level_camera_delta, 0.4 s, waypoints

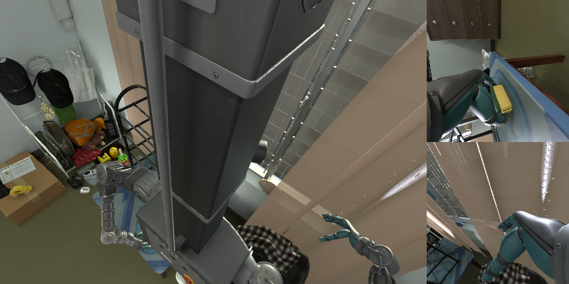R 564 900 335, -69 68 27, 47 13 88, 96, tips 15 -12 123, 21 106 124, 4 106 125, -13 107 122. L -219 1396 415, 59 58 56, -68 -2 74, 48, tips 13 -15 124, 21 -78 126, 4 -78 125, -12 -70 122. Base. Camera 1794, 9 77 64, 99 -11 0

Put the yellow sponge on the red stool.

R500500500t500500500i500500500m500500500r500500500 L471471528500509500485t502495500i500503500m500503500r500499500 B500500500
